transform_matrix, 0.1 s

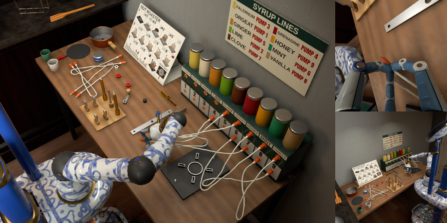R 432 16 61, -34 47 -82, 48 -66 -58, 2, tips 0 -7 129, 8 3 134, -10 3 133. Base. Camera -22 -772 1324, 38 53 -76, 81 -59 0
matrix: 0.809 0.478 -0.341 0.432 0.587 -0.662 0.466 0.016 -0.003 -0.578 -0.816 0.061; gripper: 0.002; thumb: 0.000 -0.007 0.129; index: 0.008 0.003 0.134; middle: -0.010 0.003 0.133
base: 0.000 0.000 0.000

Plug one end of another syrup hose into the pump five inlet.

matrix: 0.808 0.479 -0.343 0.431 0.589 -0.660 0.467 0.017 -0.003 -0.579 -0.815 0.060; gripper: 0.003; thumb: 0.000 0.001 0.123; index: -0.014 -0.008 0.114; middle: 0.011 -0.006 0.115
